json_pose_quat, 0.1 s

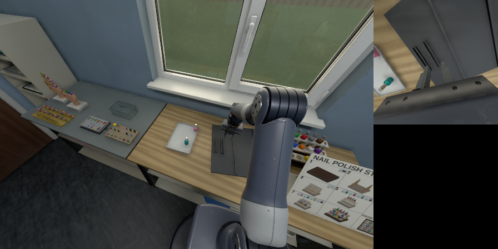R 570 98 130, 1 0 -100, -3 -100 0, 28. Base. Camera 16 179 810, 63 21 -75, 32 -95 0
{"arm": {"position": [0.570, 0.098, 0.130], "rotation": [0.001, -1.000, 0.016, -0.003], "gripper": 0.028}, "base": [0.000, 0.000, 0.000]}

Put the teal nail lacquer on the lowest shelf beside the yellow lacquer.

{"arm": {"position": [0.561, 0.152, 0.124], "rotation": [0.004, -1.000, 0.016, -0.003]}}
